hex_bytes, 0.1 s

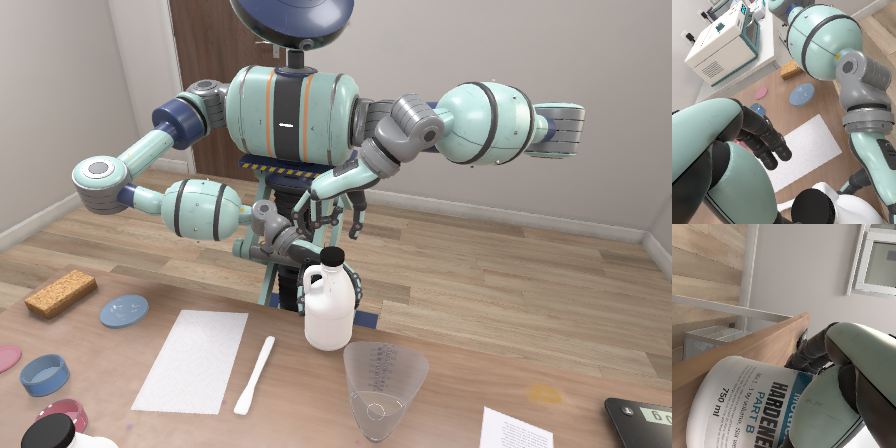R 11 523 538, 21 50 -84, 97 0 24, 84, tips 15 -4 125, 21 95 126, 4 97 125, -13 96 122. L 8 345 528, -3 100 -2, 100 3 1, 60, tips 15 -10 124, 23 -84 125, 6 -84 125, -10 -40 66. Camera 1348, 3 53 85, 100 -5 0

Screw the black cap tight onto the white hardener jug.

80080080080080080046C8008008008008008008008008008008008007F381D878800800800606800800800800800800800800800800800800
